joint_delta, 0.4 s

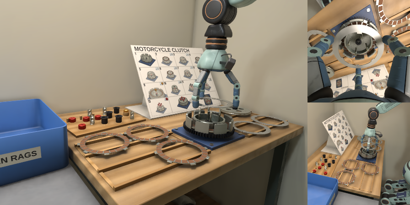R joints -18 4 113 -4 52 -22, 372 120 112, 0 0 -100, 74 67 0, 123, tips 0 -72 147, 61 34 147, -60 33 147. Torso joints 166. Base. Camera -110 584 258, 85 -47 -24, -48 -88 4

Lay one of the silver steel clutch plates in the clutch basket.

R502520515499464501485t500506501i493496501m507495501
